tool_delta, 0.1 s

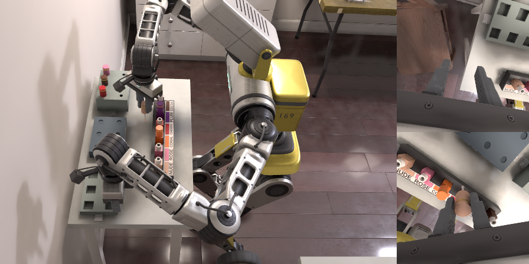R -96 972 914, 0 100 1, -77 0 64, 23. L -136 947 557, 0 100 0, -3 0 100, 40. Base. Camera 1153, 6 76 64, 100 -8 0

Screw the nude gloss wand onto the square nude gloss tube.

R532445501500501474495 L500500499500500500500 B500500500
